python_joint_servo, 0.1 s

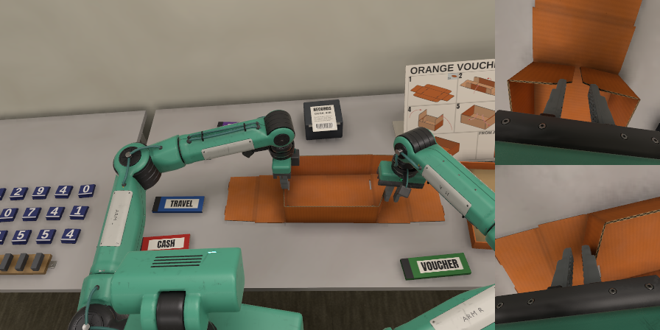R joints 108 58 -104 98 -74 87 -147, 586 -335 78, -2 13 -99, -10 99 13, 14. L joints 99 11 -89 82 98 -94 -12, 600 -41 93, 0 0 -100, 99 11 0, 32. Torso joints 451. Base. Camera -134 -228 1070, 60 24 -76, 21 -97 -14
right.servo_j([1.890, 1.012, -1.809, 1.715, -1.291, 1.512, -2.565])
right.gripper.move(0.014)
left.servo_j([1.728, 0.184, -1.552, 1.423, 1.716, -1.637, -0.213])
left.gripper.move(0.032)
torso.move(0.451)
base.move(0.000, 0.000, 0.000)

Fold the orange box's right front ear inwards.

right.servo_j([1.897, 0.946, -1.823, 1.711, -1.279, 1.481, -2.510])
left.servo_j([1.711, 0.184, -1.560, 1.422, 1.709, -1.625, -0.221])
left.gripper.move(0.034)
